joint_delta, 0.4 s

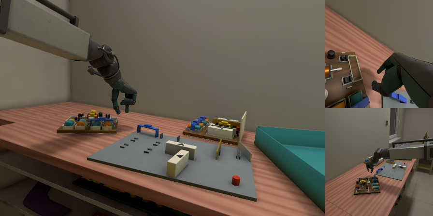R joints 17 79 203 -16 -45 26, 788 -255 76, 0 -1 -100, 81 -59 0, 10, tips 15 27 121, 15 68 123, 6 35 86, -9 31 76, -18 32 68. Torso joints 703. Base. Camera -6 -466 244, 98 7 -18, 8 -99 6

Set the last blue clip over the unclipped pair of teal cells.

R604497479649527255501t500500500i500500500m500501501r500500502l501500502 B500500500
